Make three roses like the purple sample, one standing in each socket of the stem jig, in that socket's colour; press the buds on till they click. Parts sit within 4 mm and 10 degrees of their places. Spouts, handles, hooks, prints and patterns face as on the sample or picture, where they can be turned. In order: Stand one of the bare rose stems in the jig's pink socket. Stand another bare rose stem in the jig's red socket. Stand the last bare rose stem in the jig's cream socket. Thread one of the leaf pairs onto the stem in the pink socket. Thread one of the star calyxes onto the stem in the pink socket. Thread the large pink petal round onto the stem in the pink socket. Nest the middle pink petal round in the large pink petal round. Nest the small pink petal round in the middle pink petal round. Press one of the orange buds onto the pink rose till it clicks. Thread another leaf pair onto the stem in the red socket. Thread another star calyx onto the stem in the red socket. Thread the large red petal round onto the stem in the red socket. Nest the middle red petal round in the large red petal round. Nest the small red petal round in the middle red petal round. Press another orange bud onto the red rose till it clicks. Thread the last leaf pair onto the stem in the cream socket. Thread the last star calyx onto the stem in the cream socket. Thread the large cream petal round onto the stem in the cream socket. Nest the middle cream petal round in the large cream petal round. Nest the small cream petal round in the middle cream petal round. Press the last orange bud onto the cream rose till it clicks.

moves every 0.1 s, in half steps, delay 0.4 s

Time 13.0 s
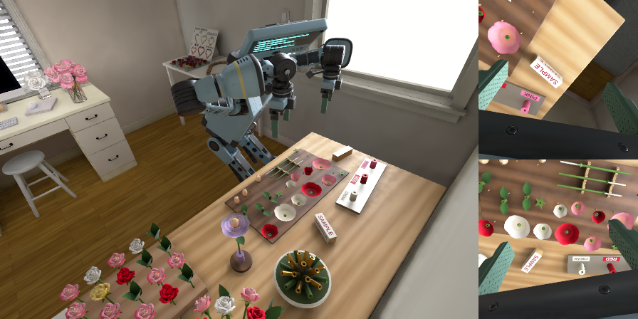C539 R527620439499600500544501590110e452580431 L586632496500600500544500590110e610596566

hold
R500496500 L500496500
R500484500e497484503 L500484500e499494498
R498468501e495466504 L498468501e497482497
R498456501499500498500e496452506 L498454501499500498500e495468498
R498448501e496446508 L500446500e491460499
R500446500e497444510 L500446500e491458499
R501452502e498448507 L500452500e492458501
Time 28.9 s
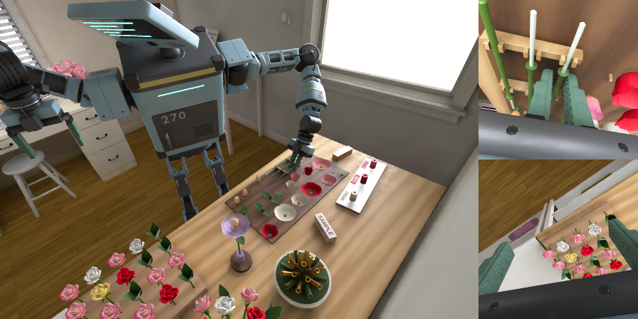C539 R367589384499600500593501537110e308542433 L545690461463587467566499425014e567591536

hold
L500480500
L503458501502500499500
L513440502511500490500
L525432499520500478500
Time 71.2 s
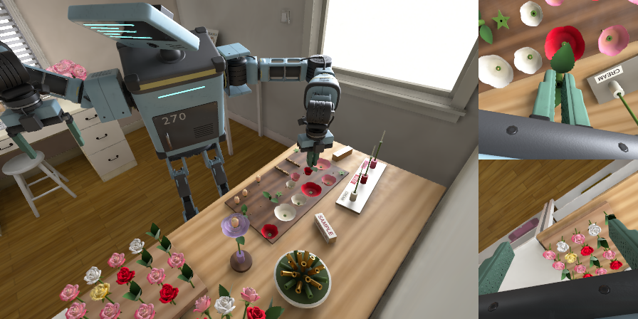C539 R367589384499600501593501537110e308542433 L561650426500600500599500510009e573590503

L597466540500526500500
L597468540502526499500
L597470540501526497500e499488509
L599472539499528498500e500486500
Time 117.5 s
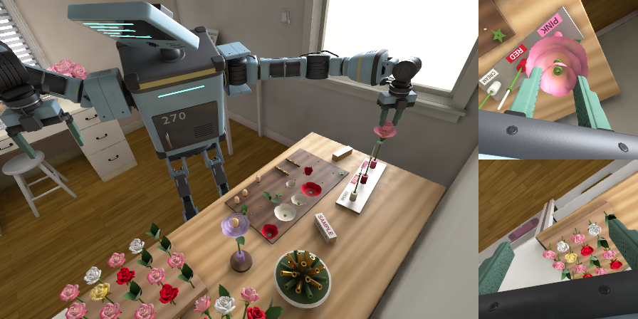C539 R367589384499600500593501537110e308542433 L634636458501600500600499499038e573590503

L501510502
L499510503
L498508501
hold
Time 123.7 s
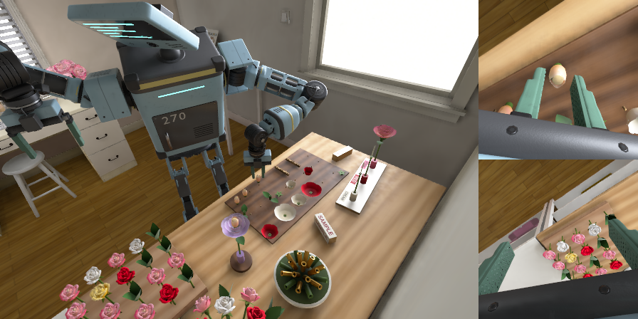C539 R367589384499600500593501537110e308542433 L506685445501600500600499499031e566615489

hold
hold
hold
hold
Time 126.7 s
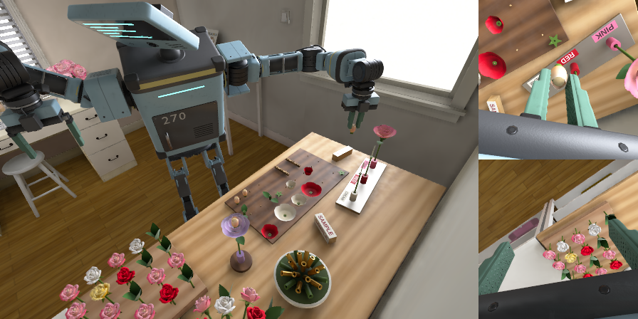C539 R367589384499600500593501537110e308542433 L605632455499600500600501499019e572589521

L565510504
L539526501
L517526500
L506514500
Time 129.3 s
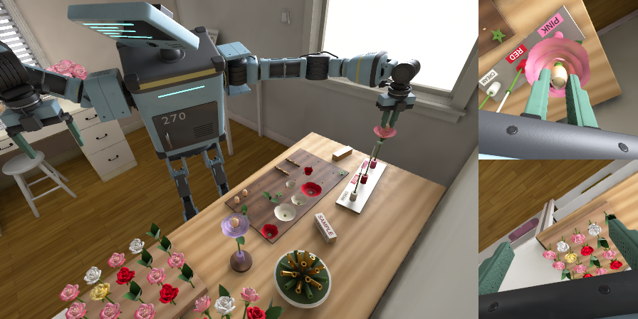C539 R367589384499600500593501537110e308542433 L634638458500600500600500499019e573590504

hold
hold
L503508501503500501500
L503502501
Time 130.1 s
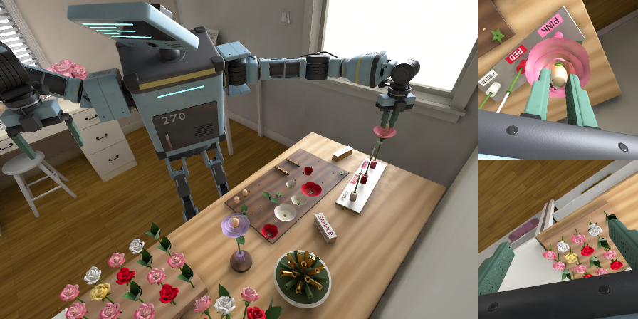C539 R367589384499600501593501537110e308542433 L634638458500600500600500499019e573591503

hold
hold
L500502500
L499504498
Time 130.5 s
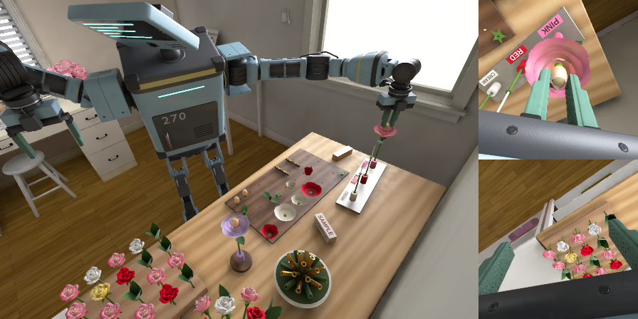C539 R367589384499600500593501537110e308542433 L634637458500600501600500499019e573590503

L500506500
L500506500
hold
hold
L500502500500500500512
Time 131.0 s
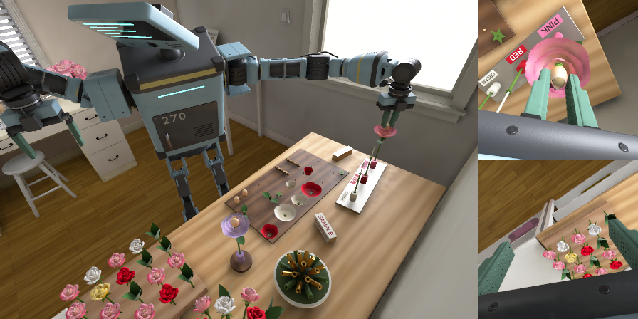C539 R367589384499600500593501537110e308542433 L634638458500600501600500499019e573590503

hold
L500500500
hold
hold
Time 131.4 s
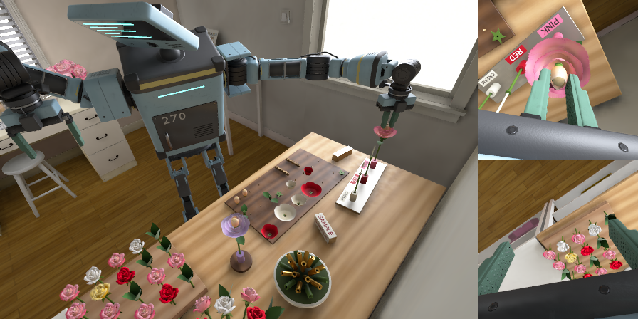C539 R367589384499600500593501537110e308542433 L634638458500600501600500499027e573591503

hold
hold
L498480501500498500500
L493460498500496500500
L461462486500488500500
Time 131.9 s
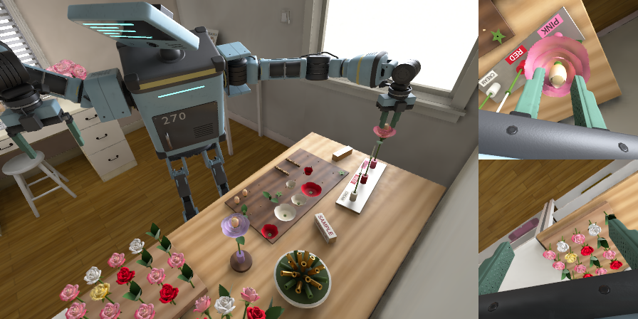C539 R367589384499600500593501537110e308542433 L634638458500600501600500499031e573591503

L425476476500482500500
L405498472500480500500e499496558
L397516469500480500489
L395526468499482503500
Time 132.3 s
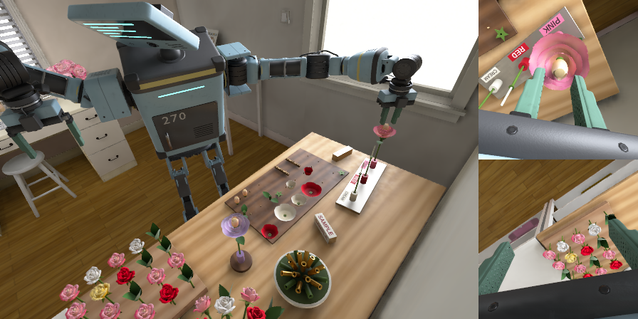C539 R367589384499600500593501537110e308542433 L628631455500600501600500505031e573589505

L394530466499484503500
L397534467499484503500
L397538467500484500500
L397540467501484502500
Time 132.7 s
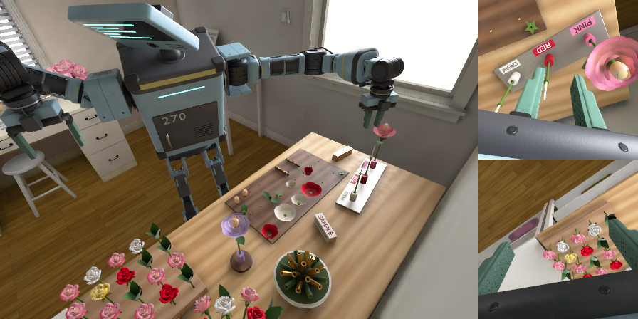C539 R367589384499600500593501537110e308542433 L609634449501600500598499518031e572589516

L397540467499486503500
L401540467498486501500
L402542469500484500500
L401544467501484502500
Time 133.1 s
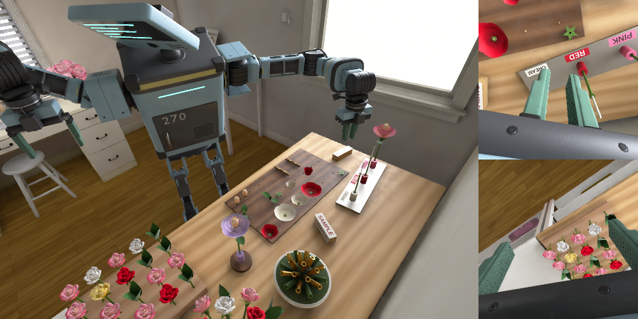C539 R367589384499600500593501537110e308542433 L584642441501600500595499531020e572591517

L401544467501486502500e501512455
L404544469500486500500e500516451
L404544469498484501500
L403548471499484503500
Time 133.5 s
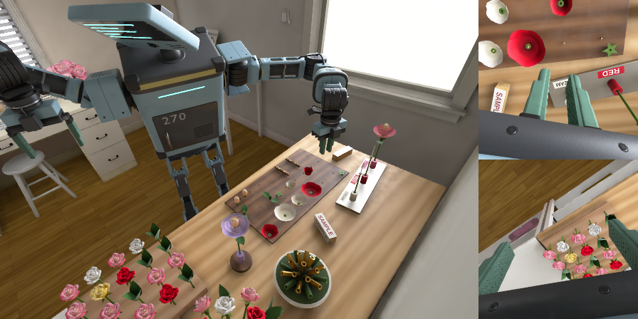C539 R367589384499600500593501537110e308542433 L565650435501600500592499540020e572595511

L404548470500486500500
L406550470500484500500
L408552469500484500500
L413556472500484500500e474538433
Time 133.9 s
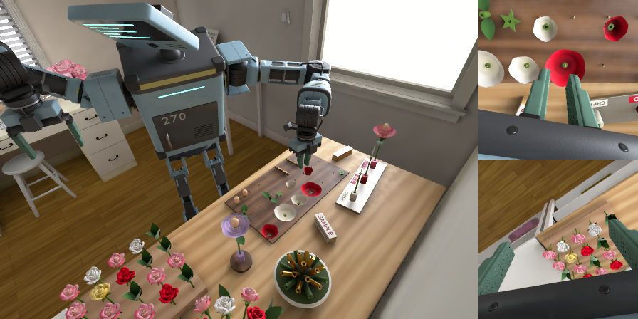C539 R367589384499600500593501537110e308542433 L541662427501600500586499551020e572600499

L423558474498482501500
L447550483498486501500
L474544492501490502500
L490524497
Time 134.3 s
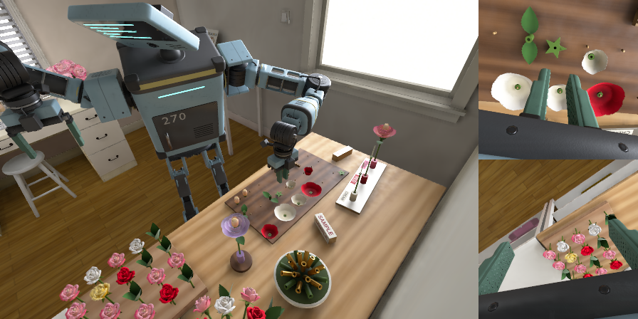C539 R367589384499600500593501537110e308542433 L522674421501600500579499561020e567609484

hold
hold
hold
L502510499
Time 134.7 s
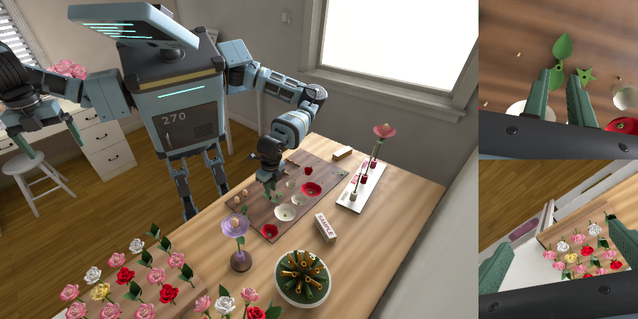C539 R367589384499600500593501537110e308542433 L517681419501600500575499566020e563615478

L503520501
L501528502
L500530500
L500526500
L500520500497498499500
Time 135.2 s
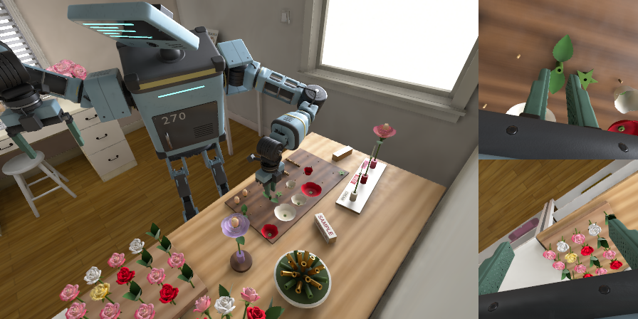C539 R367589384499600500593501537110e308542433 L517683419501600500575499566020e563616479

hold
L500504500500500500500
hold
L499500498500500500488
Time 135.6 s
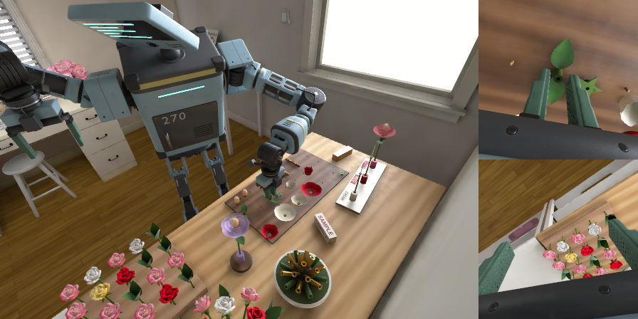C539 R367589384499600500593501537110e308542433 L517688419501600500575499566020e562618479

hold
hold
hold
hold
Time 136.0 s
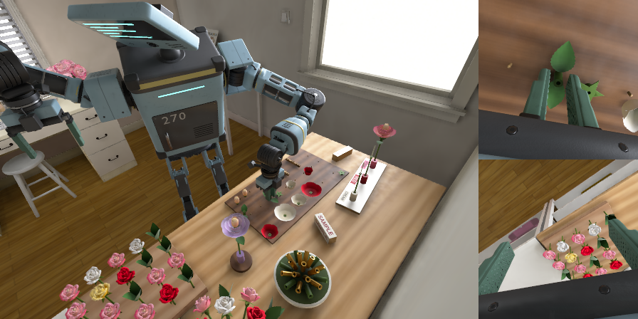C539 R367589384499600500593501537110e308542433 L517689419501600499575500566018e562618479

hold
L503478501500502500496
L507456502500506500500
L525438504500518500500e519460512
L547428507502530499509e526448525
L567424510500534500500
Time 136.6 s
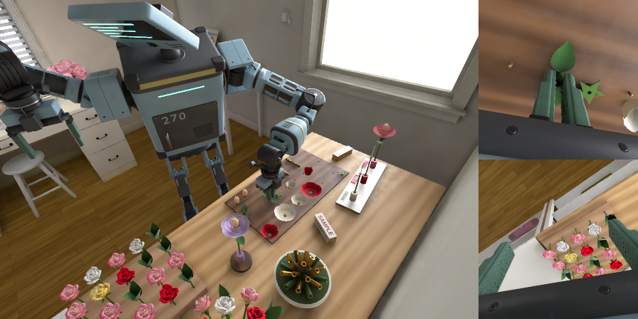C539 R367589384499600501593501537110e308542433 L517688419501600499575500566009e562618479

L581428512500536500500
L588436513502536499500
L589438513502534499500
L591442512500532500500
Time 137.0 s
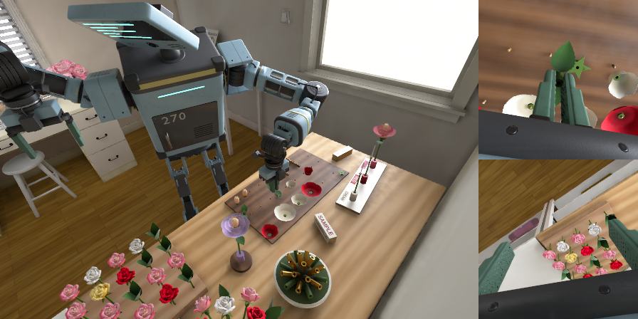C539 R367589384499600500593501537110e308542433 L524674420501600499584500554009e567608485

L594444513500532500500
L596446512502534499500
L596448512499534498500
L598450514499534498500
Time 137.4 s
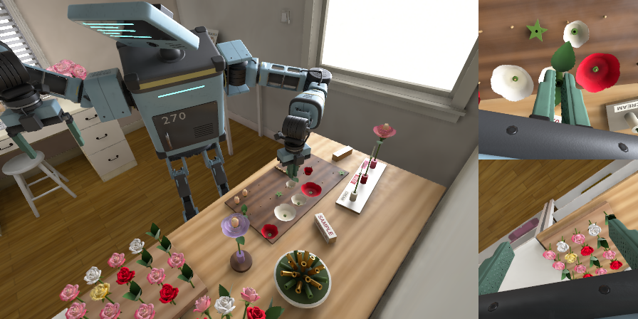C539 R367589384499600501593501537110e308542433 L543660423501600499595499530009e571600496

L598452514500534500500e503476520
L598454514502534499500
L600456513501534497500
L602460512499536498500
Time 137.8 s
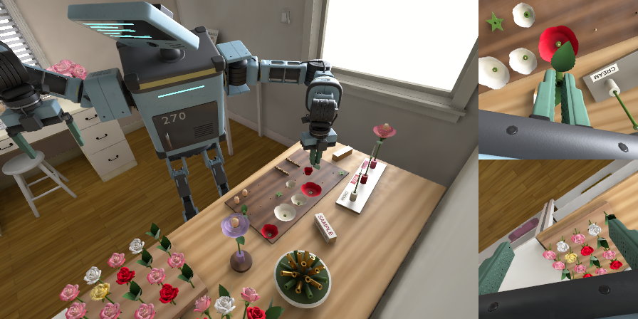C539 R367589384499600500593501537110e308542433 L564648426501600499600499505009e572595503

L603462514499538498500
L601466515499538498500
L596474512501538497500
L589488511501538497500
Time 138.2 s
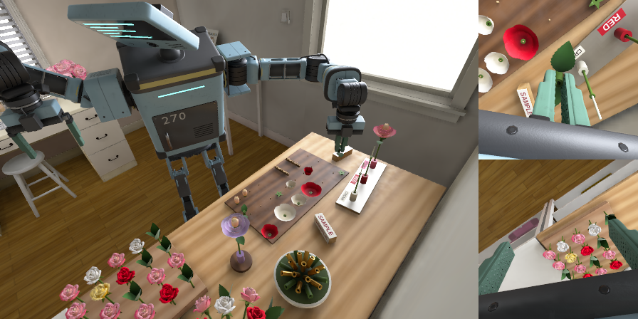C539 R367589384499600500593501537110e308542433 L586638429500600500598500480009e573591504

L577502508501536497500
L553518506499530498500
L527528503499522498500
L511522500501512497500
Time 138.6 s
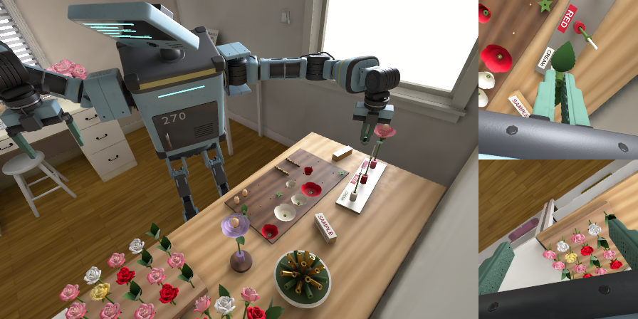C539 R367589385499600500593501537110e308542433 L607632433500600500588500453009e572590499

Le499496498
L499502498500500500500
hold
hold
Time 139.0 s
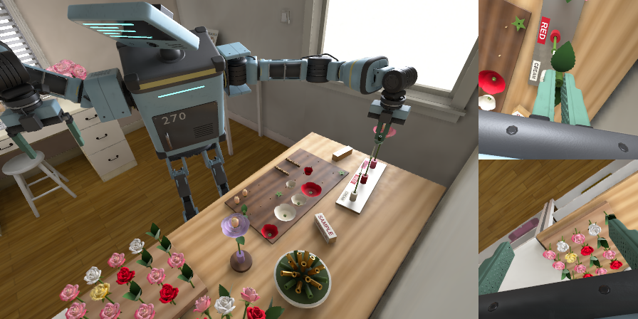C539 R367589384499600500593501537110e308542433 L617636434501600500578499437009e572591496

L496504501
L495506504
L496508506
L493508505
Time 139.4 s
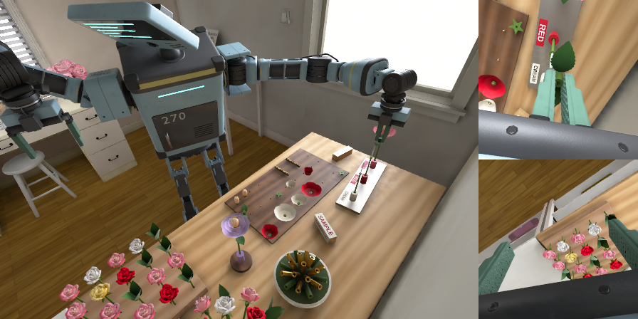C539 R367589384499600500593501537110e308542433 L617636434501600500577499436009e572590496

L493508505
L495510504
L496510501
L500510500
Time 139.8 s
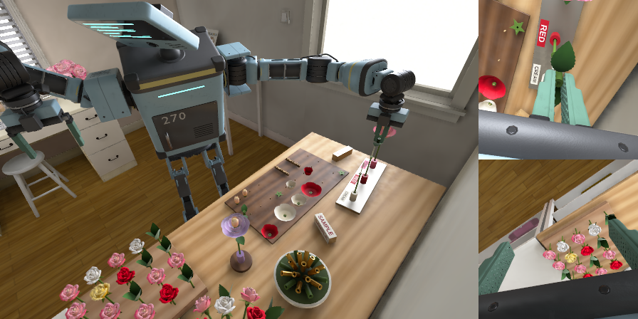C539 R367589384499600500593501537110e308542433 L616638435501600500577499437009e572590498

L500510500
L500512500
L501512502
L501512502
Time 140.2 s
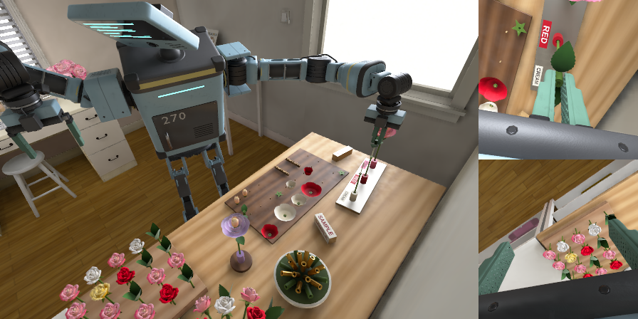C539 R367589384499600500593501537110e308542433 L615640435501600500577499436009e572591499

L500510500
L499510498
L499510498
L500512500501500502500
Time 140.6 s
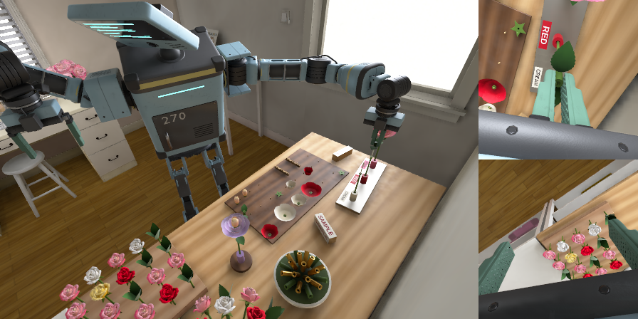C539 R367589384499600500593501537110e308542433 L615642435501600500577499436009e572592499

L501512502
L500512500
L500510500
L500510500
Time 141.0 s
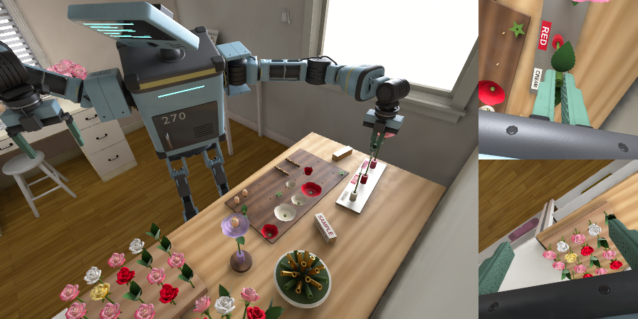C539 R367589384499600500593501537110e308542433 L615644435501600500577499436009e572593499

L500510500
L500510500
L500512500
L500512500
